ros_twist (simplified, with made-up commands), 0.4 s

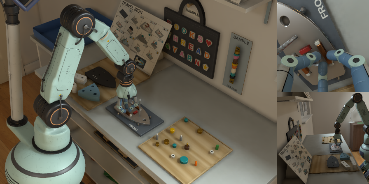R 333 -28 51, 1 -2 -100, -51 86 -2, 13, tips 0 -13 146, 15 8 146, -12 7 145. Base. Camera -560 -1107 1261, 52 58 -62, 75 -66 0

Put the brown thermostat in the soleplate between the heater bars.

twist: {linear: {x: 0.003, y: -0.002, z: 0.192}, angular: {x: 0.00, y: 0.00, z: 0.00}}
gripper: {position: 0.015}
thumb: {thumb_x: 0.000, thumb_y: -0.009, thumb_z: 0.003}
index: {index_x: 0.006, index_y: 0.004, index_z: 0.005}
middle: {middle_x: -0.007, middle_y: 0.003, middle_z: 0.006}
cmd_vel: {linear: {x: 0.000, y: 0.000}, angular: {z: 0.000}}
